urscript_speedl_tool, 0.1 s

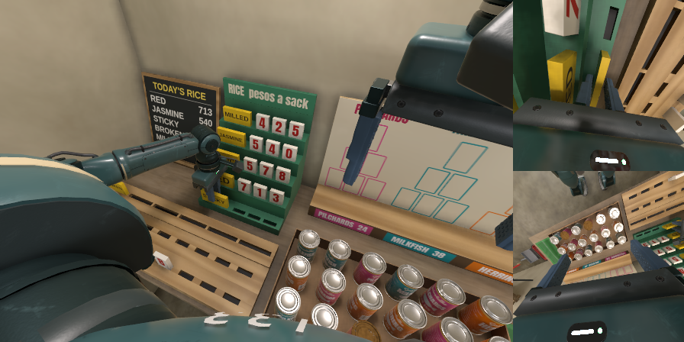R 144 154 133, 0 100 0, -83 0 56, 110. L -132 554 489, -1 100 0, -42 0 -91, 22. Base. Head 34 43. Camera 624, 0 68 73, 100 0 0

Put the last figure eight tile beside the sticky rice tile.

speedl(in_tool([0.000, 0.000, 0.000, 0.00, 0.00, 0.00]), a=5) # right
rq_move(0) # right
speedl(in_tool([-0.001, 0.000, -0.060, 0.00, 0.00, 0.00]), a=5) # left
rq_move(204) # left
set_base([0.000, 0.000, 0.00])
set_head([0.00, 0.00])
